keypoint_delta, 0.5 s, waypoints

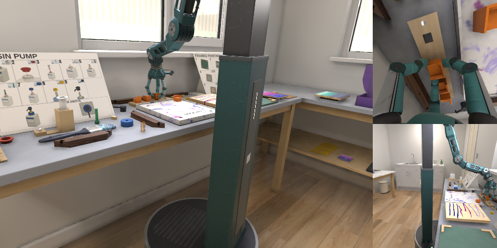R -154 282 1377, 0 100 0, -4 0 -100, 33, tips 0 -25 152, 21 12 152, -21 12 152. Base. Camera 1086, 1 31 95, 100 -5 0

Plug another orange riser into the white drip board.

R499452448509499492509501521t500508497i489494495m511494495 B500500500
